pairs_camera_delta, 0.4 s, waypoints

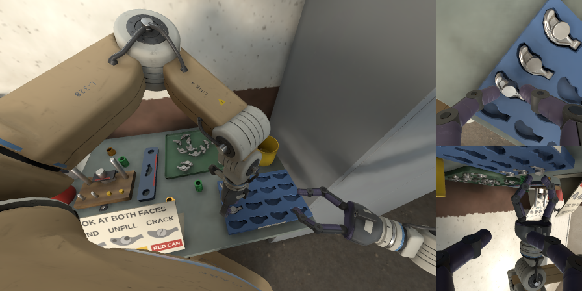R 215 146 406, -85 -24 46, -50 64 -59, 39, tips 0 -28 146, 0 27 146. L 44 186 487, 0 69 73, 62 -57 54, 21, tips 0 20 145, 0 -18 146. Base. Head 25 47. Camera 1346, 0 -68 -73

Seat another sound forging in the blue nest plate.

R: position x=+0 y=+0 z=+0 rotation rx=+0.0 ry=+0.0 rz=+0.0 grip=+1 thumb thumb_x=+0 thumb_y=-1 thumb_z=+0 index index_x=+0 index_y=+0 index_z=+0 | L: position x=+3 y=-3 z=+8 rotation rx=+0.0 ry=-0.1 rz=+0.0 grip=+6 thumb thumb_x=+0 thumb_y=+2 thumb_z=+1 index index_x=+0 index_y=-3 index_z=+1 | base forward=+0 left=+0 turn_left=+0.0 | head pan=-0.2 tilt=+0.0
